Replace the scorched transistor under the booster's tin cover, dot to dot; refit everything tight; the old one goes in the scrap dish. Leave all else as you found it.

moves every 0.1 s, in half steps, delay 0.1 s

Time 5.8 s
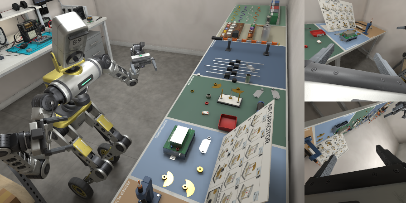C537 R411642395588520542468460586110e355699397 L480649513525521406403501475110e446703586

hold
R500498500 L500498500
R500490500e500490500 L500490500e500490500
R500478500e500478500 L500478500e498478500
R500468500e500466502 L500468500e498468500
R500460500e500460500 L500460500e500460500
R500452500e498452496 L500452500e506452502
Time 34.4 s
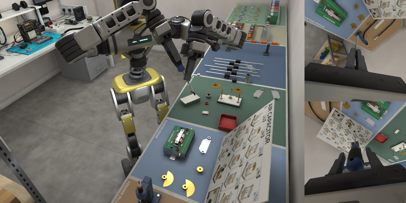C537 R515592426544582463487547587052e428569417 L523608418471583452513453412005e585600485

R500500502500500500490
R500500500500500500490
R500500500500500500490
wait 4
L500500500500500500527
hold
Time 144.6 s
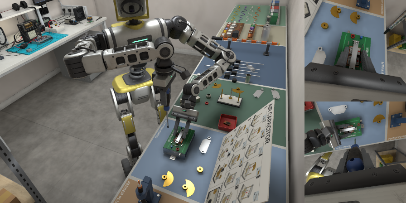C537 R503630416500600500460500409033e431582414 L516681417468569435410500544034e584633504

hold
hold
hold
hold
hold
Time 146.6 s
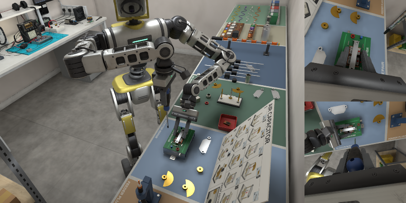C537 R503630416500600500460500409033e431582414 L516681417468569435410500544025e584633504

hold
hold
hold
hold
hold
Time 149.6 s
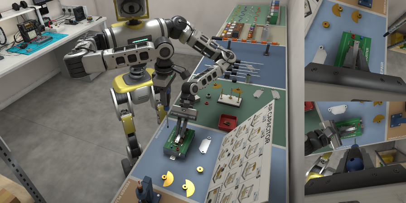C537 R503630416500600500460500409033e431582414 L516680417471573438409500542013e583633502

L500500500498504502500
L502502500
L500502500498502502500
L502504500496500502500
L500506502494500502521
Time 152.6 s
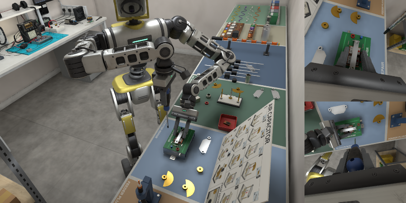C537 R503630416500600500460500409033e431582414 L516681418469569435410500544034e584634504

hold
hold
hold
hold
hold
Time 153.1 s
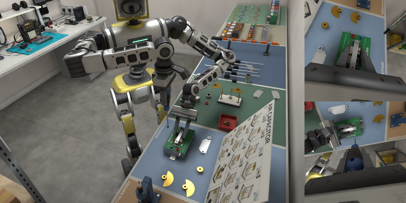C537 R503630416500600500460500409033e431582414 L516681418469569435410500544034e584634504

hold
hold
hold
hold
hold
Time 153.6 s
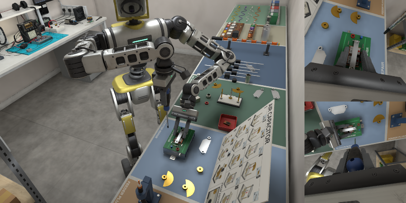C537 R503630416500600500460500409033e431582414 L516681418469569435410500544034e584634504

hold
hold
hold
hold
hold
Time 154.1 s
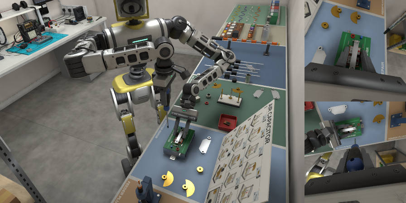C537 R503630416500600500460500409033e431582414 L516681418469569435410500544034e584634504

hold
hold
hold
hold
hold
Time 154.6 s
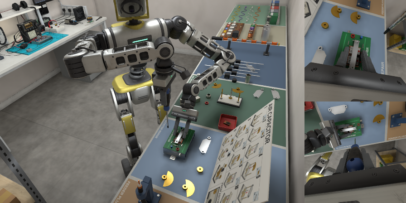C537 R503630416500600500460500409033e431582414 L516681418469569435410500544034e584634504

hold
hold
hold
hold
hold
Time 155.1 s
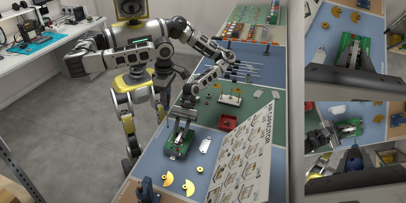C537 R503630416500600500460500409033e431582414 L516681418469569435410500544034e584634504

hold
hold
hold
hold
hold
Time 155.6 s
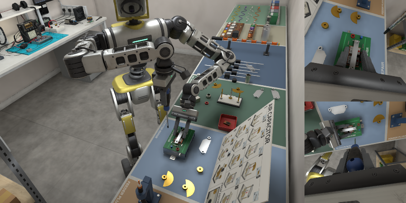C537 R503630416500600500460500409033e431582414 L516681418469569435410500544034e584634504

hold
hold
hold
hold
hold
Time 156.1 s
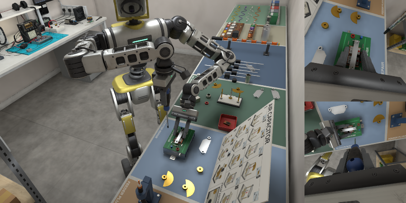C537 R503630416500600500460500409033e431582414 L516681418469569435410500544034e584634504

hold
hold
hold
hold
L505500508
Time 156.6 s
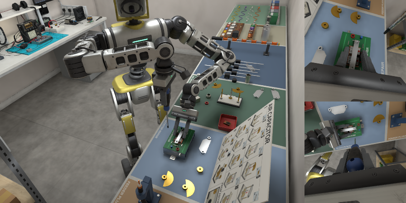C537 R503630416500600500460500409033e431582414 L516681418469569435410500544034e584634504

L509500517
L507500515
L502500506500500500466
L500500500
hold
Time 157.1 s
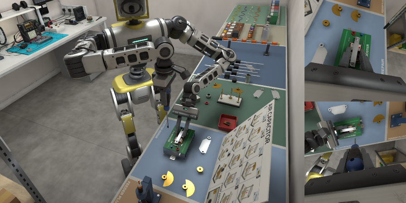C537 R503630416500600500460500409033e431582414 L517681420468569435410500544013e585633507

hold
hold
L500498500504500498500
L500496500508500497500
L498494498510500495500e500484476
L498492498513500493500
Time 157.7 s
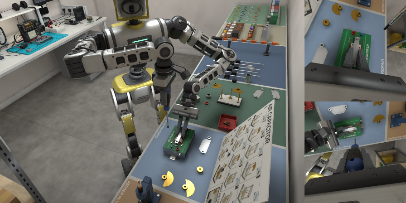C537 R503630416500600500460500409033e431582414 L517680420469572437410500544013e585633505

L498494498513500493500
L498496498510500495500
hold
hold
hold
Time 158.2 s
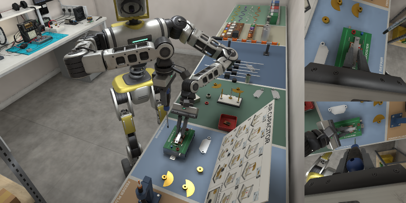C537 R503630416500600500460500409033e431582414 L517679420473579445410500544013e584629499

L498500498496498502500
L498500498494496503500
L498500498492496503500
L498500498494498503500
L498500496494500503500
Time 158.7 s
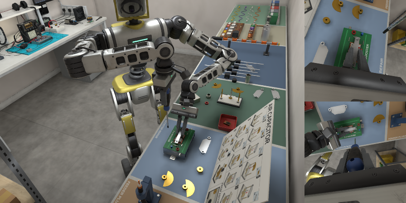C537 R503630417500600500460500409033e431582414 L517680420473576441409500541013e584631501

hold
L498500496496500502500
L498500496496500502500
L498500496494500502500
L498502496
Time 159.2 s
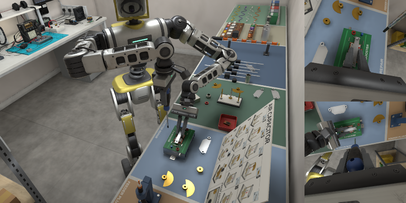C537 R503630417500600500460500409033e431582414 L517680420472574439409500542013e585632503

L498502498496502504500
L500502498496502504500
hold
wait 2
L498500496498500500500
L498502496496500502500
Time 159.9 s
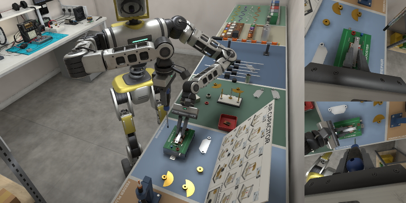C537 R503630416500600500460500409033e431582414 L517680420470572437409500542013e585632505

hold
hold
L500502496498500502500
L500504496496502502500
hold
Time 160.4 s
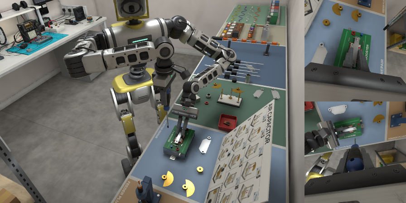C537 R503630417500600500460500409033e431582414 L517681420469570435410500543013e585633506

L498502498500500500521
L498502498500500500500
hold
hold
hold
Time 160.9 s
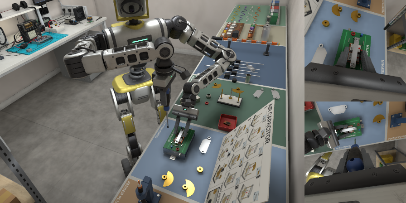C537 R503630416500600500460500409033e431582414 L517681420469569435410500543034e585633506

hold
hold
hold
hold
L504478504506500497500
